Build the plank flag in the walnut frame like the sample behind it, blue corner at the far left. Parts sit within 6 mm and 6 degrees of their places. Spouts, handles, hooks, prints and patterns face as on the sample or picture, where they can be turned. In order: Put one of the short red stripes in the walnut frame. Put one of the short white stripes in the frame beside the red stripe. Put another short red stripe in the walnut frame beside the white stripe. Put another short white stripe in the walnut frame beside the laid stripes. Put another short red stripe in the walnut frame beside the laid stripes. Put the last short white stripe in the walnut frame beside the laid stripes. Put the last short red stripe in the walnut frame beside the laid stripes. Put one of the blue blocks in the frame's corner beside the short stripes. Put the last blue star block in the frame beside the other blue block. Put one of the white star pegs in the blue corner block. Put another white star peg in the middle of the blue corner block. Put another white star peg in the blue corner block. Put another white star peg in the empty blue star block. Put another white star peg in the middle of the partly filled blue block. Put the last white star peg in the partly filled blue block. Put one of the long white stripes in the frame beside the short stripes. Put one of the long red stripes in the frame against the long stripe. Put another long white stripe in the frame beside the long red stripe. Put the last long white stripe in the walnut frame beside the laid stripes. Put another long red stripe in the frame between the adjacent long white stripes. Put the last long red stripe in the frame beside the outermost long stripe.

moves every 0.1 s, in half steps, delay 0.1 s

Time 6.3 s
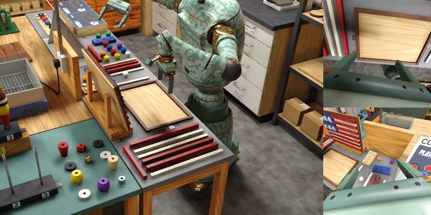C535 R439710737454563438415488551110e467698840 L510737636500600500466500594110e576705617

R505576644529548446500e525516548
R516562634530544452500e524510540
R521550623528538458500e524508535
R526538610525532464500e523512533
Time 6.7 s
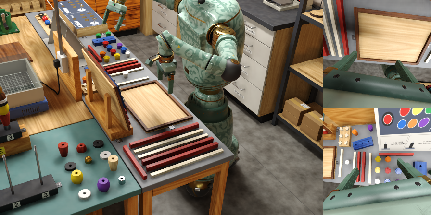C535 R439727767468590469437505578110e473702851 L510737636500600500466500594110e576705617

R528530600522526467500e520512528
R525524588520522473500e518510524
R523516576518518478500e521502525
R521510563515514481500e519500522
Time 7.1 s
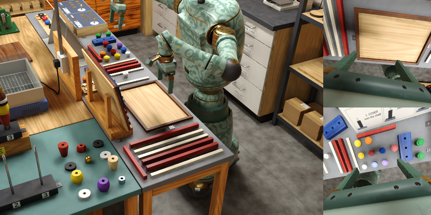C535 R444734789487598488455505589110e477704858 L510737636500600500466500594110e576705617

R519508553512512483500e514502515
R514508542509508487500e511506513
R509504529507506492500e510502511
R507500519505504496500e504500503
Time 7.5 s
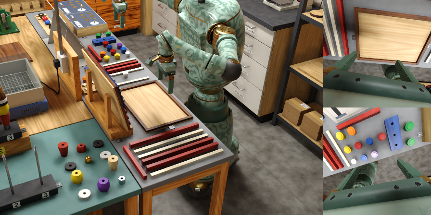C535 R448736800498600498463501593110e481705862 L510737636500600500466500594110e576705617

hold
R502500504
hold
hold
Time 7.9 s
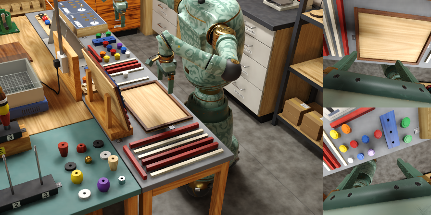C535 R448737803500600500465500594110e482705862 L510737636500600500466500594110e576705617

hold
hold
B501502501
B503509503
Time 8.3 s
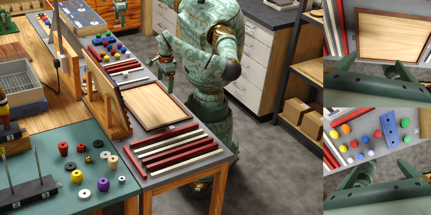C535 R448737803500600500465500594110e482705863 L510737636500600500466500594110e576705617

B506521505
B510533508
B513544512
B515552515
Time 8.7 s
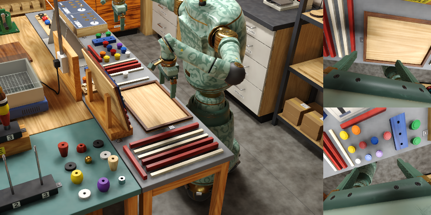C535 R448737790500600499463500593110e481705853 L513737624500600500464500593110e579705608

B517558516
B518561516
B518562517
B517559516
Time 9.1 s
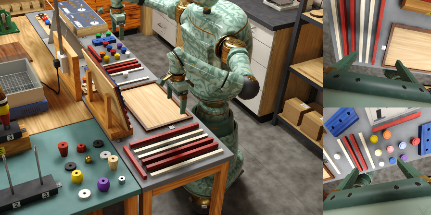C535 R449737757500600500459500591110e478705823 L522737594500600500459500591110e588705583

B516554515
B514547513
B511537510
B508526507
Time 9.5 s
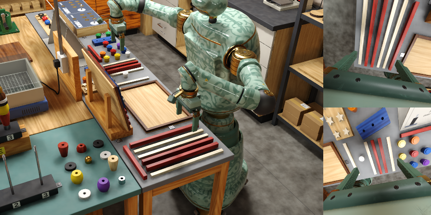C535 R451736728500600500455500589110e478705794 L531737568500600500456500590110e598705559

B504513504
hold
hold
hold
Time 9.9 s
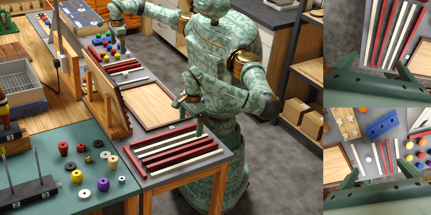C535 R452737722500600500454500589110e478705785 L533737563500600500455500589110e601705552

hold
hold
hold
R499500503500498500460
